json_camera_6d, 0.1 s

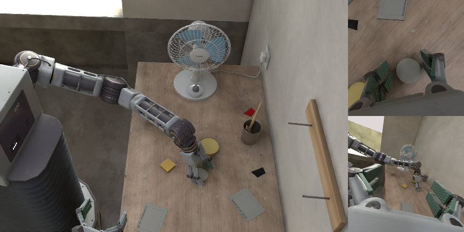R -206 286 1241, 36 -68 64, 93 29 -22, 112. L 116 231 1608, 37 75 55, -54 65 -53, 79. Camera 1424, 2 -63 -78
{"right": {"position": [-0.206, 0.286, 1.241], "rotation": [0.039, -0.676, -0.735, 0.933, 0.288, -0.216], "gripper": 0.112}, "left": {"position": [0.116, 0.231, 1.608], "rotation": [0.759, 0.095, -0.644, -0.536, 0.654, -0.535], "gripper": 0.079}}

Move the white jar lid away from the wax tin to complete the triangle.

{"right": {"position": [-0.206, 0.287, 1.241], "rotation": [0.038, -0.677, -0.735, 0.933, 0.287, -0.217], "gripper": 0.112}, "left": {"position": [0.116, 0.230, 1.608], "rotation": [0.759, 0.095, -0.644, -0.535, 0.654, -0.535], "gripper": 0.055}}
